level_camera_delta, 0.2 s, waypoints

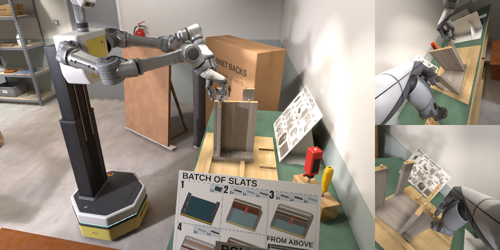R 117 440 1120, 0 100 0, 100 0 -5, 6, tips 16 35 134, 17 66 135, 7 47 80, -11 43 72. L 82 409 1439, 0 100 0, -62 0 79, 67, tips 12 -9 134, 25 -93 135, 7 -93 136, -12 -93 132. Base. Camera 1509, -1 45 89, 100 3 0

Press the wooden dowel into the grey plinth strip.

R499510500500500501501t500500501i500500500m500500500r500500500 L500500500t500501500i501501500m500500500r500500500 B500500500
